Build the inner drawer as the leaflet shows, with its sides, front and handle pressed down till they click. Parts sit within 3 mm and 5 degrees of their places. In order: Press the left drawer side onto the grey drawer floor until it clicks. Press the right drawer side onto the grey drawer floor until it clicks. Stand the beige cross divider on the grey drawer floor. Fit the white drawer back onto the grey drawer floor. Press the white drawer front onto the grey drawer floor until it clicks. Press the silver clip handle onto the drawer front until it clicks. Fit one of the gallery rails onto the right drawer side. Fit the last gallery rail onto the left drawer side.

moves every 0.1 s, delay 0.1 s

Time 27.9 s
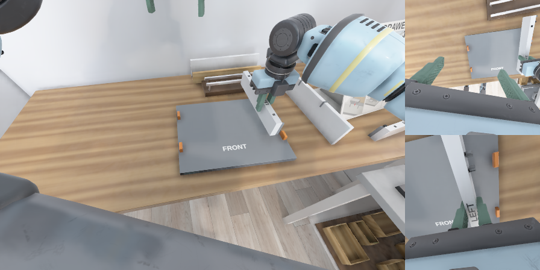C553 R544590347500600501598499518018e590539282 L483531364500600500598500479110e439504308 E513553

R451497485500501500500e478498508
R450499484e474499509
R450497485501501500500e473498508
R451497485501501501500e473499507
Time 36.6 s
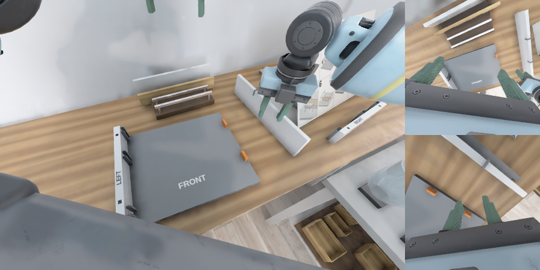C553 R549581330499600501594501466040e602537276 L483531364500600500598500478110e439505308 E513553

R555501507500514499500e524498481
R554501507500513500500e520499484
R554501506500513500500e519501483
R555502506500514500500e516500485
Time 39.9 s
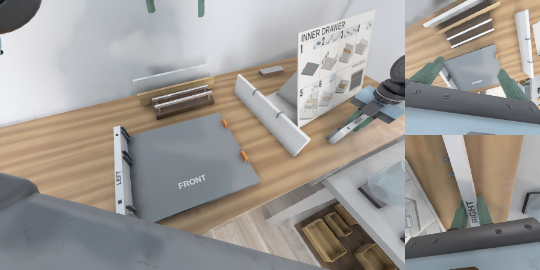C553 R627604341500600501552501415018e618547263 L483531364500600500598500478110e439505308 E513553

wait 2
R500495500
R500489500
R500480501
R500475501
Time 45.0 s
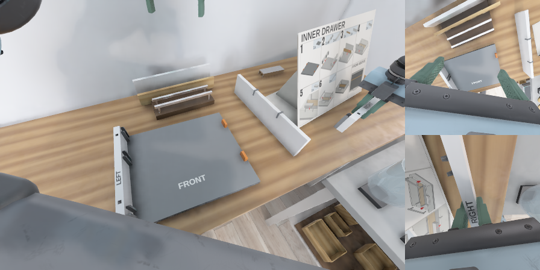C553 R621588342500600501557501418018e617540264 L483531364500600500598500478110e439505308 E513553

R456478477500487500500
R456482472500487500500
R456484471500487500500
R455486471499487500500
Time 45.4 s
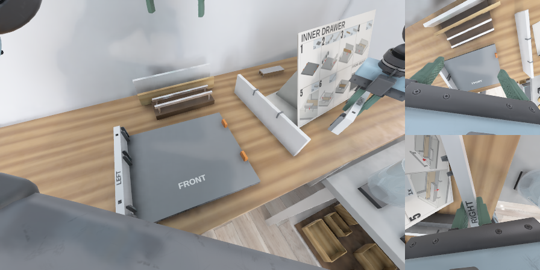C553 R603579334501600502571501430018e622537258 L483531364500600500598500478110e439505308 E513553

R454487470499486500500
R453488471500485501500
R452490472500485501500e498494502
R452492473500484500500e494493507
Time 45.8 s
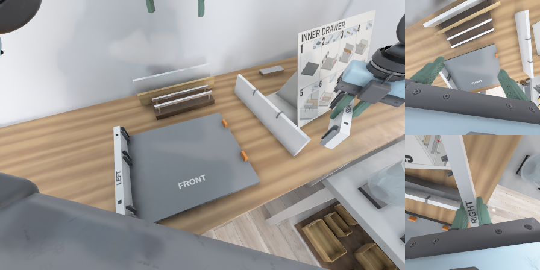C553 R584574321501600501584500446018e624536256 L483531364500600500598500478110e439505308 E513553

R450492476500483500500e491495511
R449494480500482500500e486496516
R449496484500481500500e482497520
R451499489500480500500e477497523
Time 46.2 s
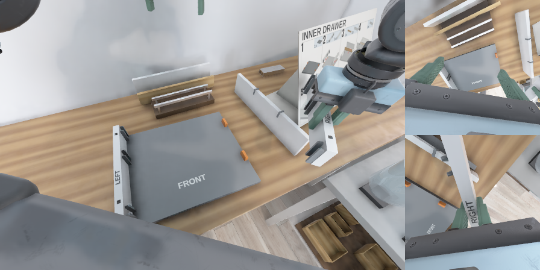C553 R563571310501600501595500469018e620533260 L483530364500600500598500478110e439504308 E513553

R454503494499480500500e475500524
R457504502500481501500e472500524
R460511508500481500500e473504522
R464516515501481500500e470507522
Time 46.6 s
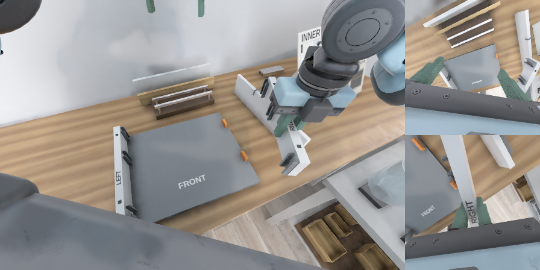C553 R543572307501600500600499498018e610533271 L483531364500600500598500478110e439505308 E513553

R468524519500482500500e472511519
R476534520500484500500
R484538519501486501500
R492535511501490501500
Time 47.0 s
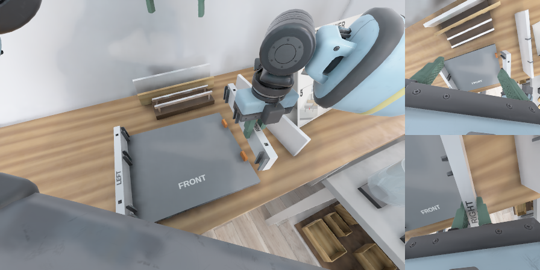C553 R529583315501600500597499525018e597538279 L483531364500600500598500478110e439505308 E513553

R498523505501495500500
R501511501
hold
hold
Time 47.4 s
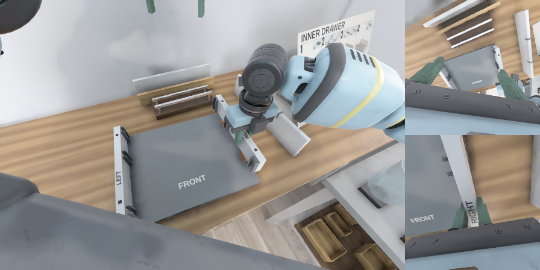C553 R527594318501600501594499534018e595544280 L483531364500600500598500478110e439505308 E513553

R500499500
hold
R500502500501500501500
R501505500501500502500
R501507500
R500509500
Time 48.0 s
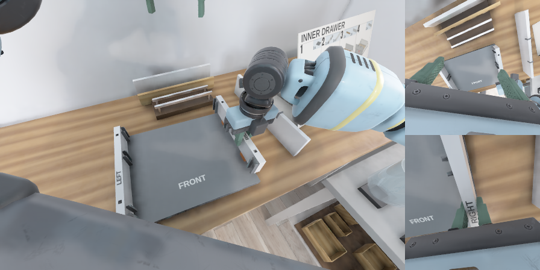C553 R527595318499600501594500534018e596545280 L483531364500600500598500478110e439505308 E513553

R500511500
R500512499
R500512499
R500512500
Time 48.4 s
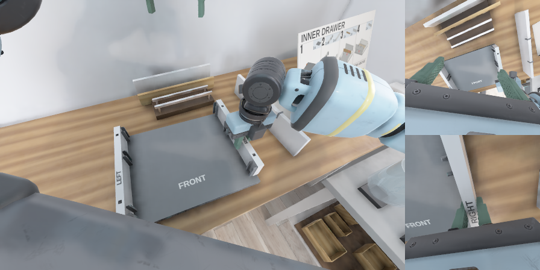C553 R527600318499600501594501534018e596548279 L483531364500600500598500478110e439505308 E513553

R500513500e500503500
R500516500
R500517500
R500516500
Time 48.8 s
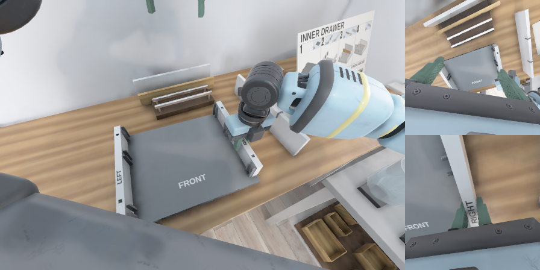C553 R527601318499600502594500534018e596548280 L483531364500600501598500478110e439505308 E513553

R500512499
R500507500
R500502500
R500498500
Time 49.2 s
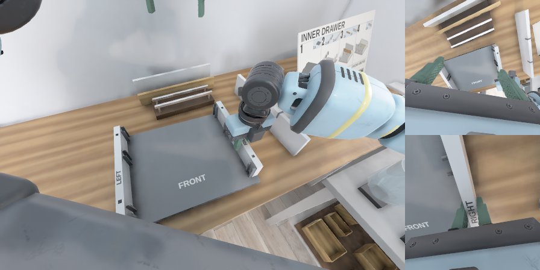C553 R527601318499600502594500534018e596548280 L483531364500600500598500478110e439505308 E513553

R500497500
hold
hold
R500497500499500500522 L499500500500495500500
R500496500 L498501501500490500500
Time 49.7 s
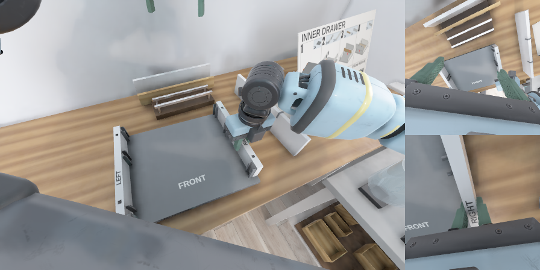C553 R527601318499600502594500534018e596548279 L483530364500600500598500478110e439505308 E513553

R500490500 L497504503500486500500
R500484499 L495508504500482500486
R500471500 L494511505500481500500
R500461502 L493512505500481500477
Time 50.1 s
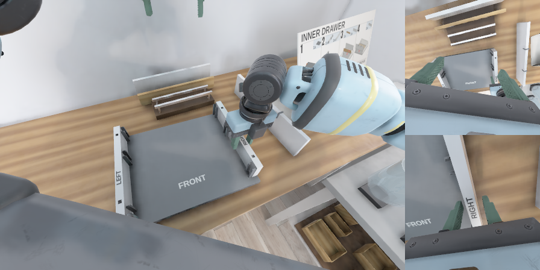C553 R527597318499600501594500534040e596546280 L482532365500600500600500499108e438505308 E513553

R505459513e496477502 L493514505500481500500
R510462525e494477502 L493515506500481500490
R514464534e489479504 L493516507500481500500
R515466537e487480504 L493516507500481500490
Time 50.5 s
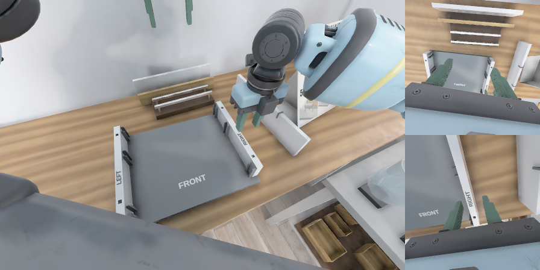C553 R529580323499600501594500534040e594537281 L479538367499600500596500527074e435508309 E513553

R516467538 L492517506500481500500
R516468539 L492517505500481500491
R515470539 L492516506500481499500
R515475537500500499500 L492517507500481500490
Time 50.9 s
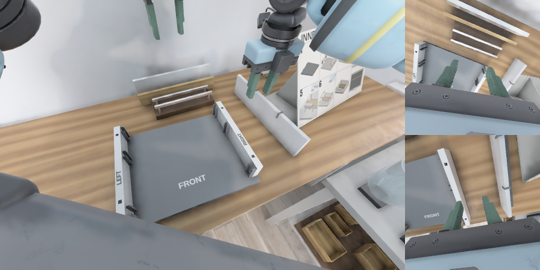C553 R536565339499600501594501534040e587529283 L476545370499600500585500553055e432511311 E513553

R512487529 L492517507500481500500
R507499518 L493517506501482500491
R504503509 L493517506501481500500
L492518506500481500492
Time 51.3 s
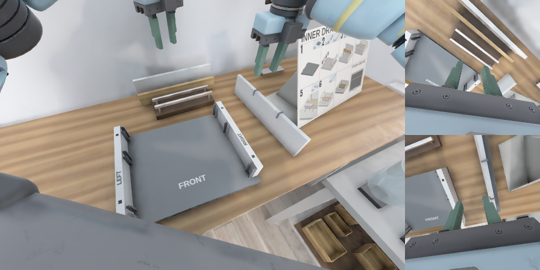C553 R541559351500600500594500534040e576525285 L472553373500600500566500575036e429515312 E513553

L492518506500481500500
L492518506500481500500
L492518506500481500500
L492518507500481499500
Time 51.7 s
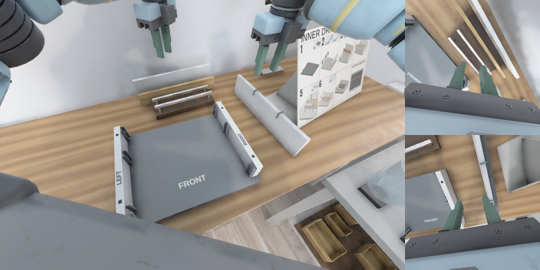C553 R541559352500600500594500534040e575525285 L469560375499600500542500591028e426518313 E513553

L493519506500481500500
L493519506500481500500
L493518506500481500500
L492518506500481500500
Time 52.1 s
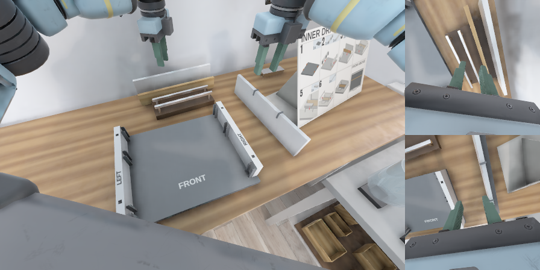C553 R541559352500600501594500534040e575525285 L466568378500600500515500599028e425522314 E513553

L493518506501481500500e497506501
L493519506500481500500e499505500
R500500500 L494519505500481500500
L495519504500481500500
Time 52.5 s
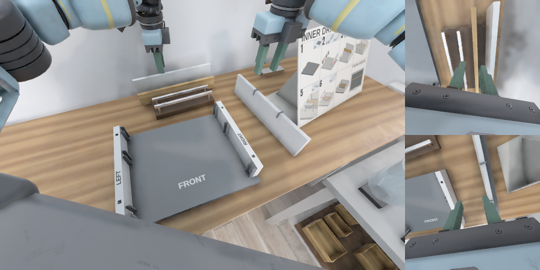C553 R541559352500600500594500534040e575525285 L462576380500600500486500599028e424525314 E513553

L496517503500485500500
L497513502500489500500
L499507501501494500500
hold
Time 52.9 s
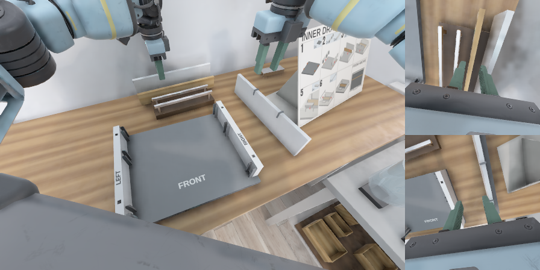C553 R541559352500600501594500534040e575524285 L461583382500600500463500593028e424528314 E513553

L501500499500500500500
L501499500
hold
L500500500
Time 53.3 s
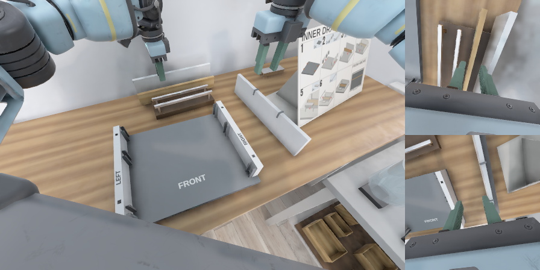C553 R541559352500600501594500534040e575524285 L461583382500600500462500592028e424528314 E513553

hold
L500506500
L500513500
L500522500
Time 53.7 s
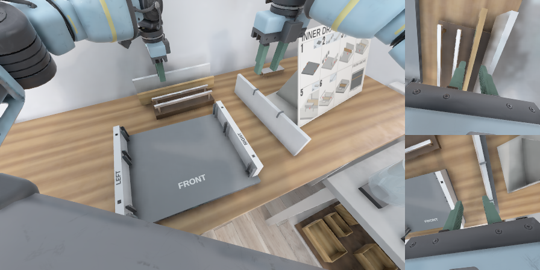C553 R541559352500600501594500534040e575524285 L461585382500600500462500592028e423528315 E513553

L500527501500499500500
L500529501
L500526500
L500522500
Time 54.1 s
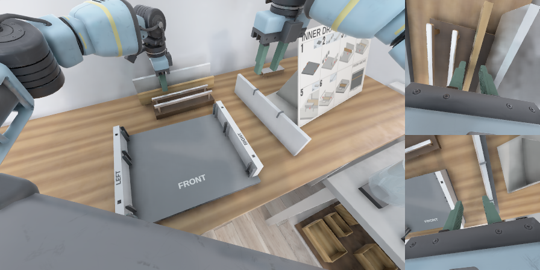C553 R541559352500600501594500534040e575524285 L461596382500600500461500592028e424533315 E513553

L500517500
L501510500
hold
L500500500
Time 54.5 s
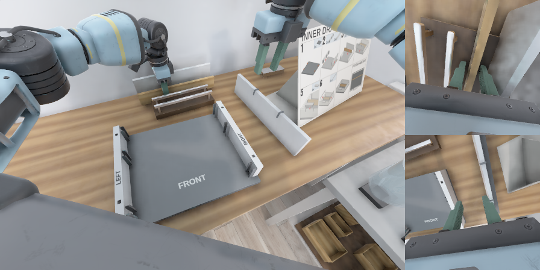C553 R541559352500600501594500534040e575524285 L461602382500600500461500592028e424537315 E513553

L500500500499500500472
hold
hold
hold
